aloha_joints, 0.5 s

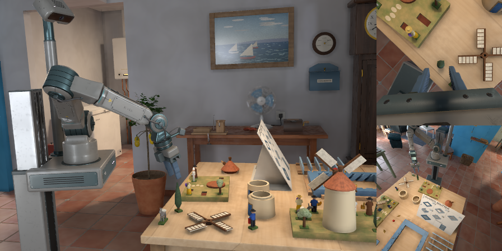R joints -92 -60 -106 125 -68 43 -8, 460 -178 955, 26 19 -95, 55 -83 -1, 41. Torso joints 592. Base. Camera 479 -1530 1347, 3 99 -15, 100 -4 -4
[-1.607, -1.043, -1.849, 2.175, -1.182, 0.748, -0.142, 0.38, 0.592, 0.000, 0.000, 0.000]

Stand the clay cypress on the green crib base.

[-1.614, -1.055, -1.875, 2.174, -1.203, 0.738, -0.139, 0.38, 0.591, 0.000, 0.000, 0.000]
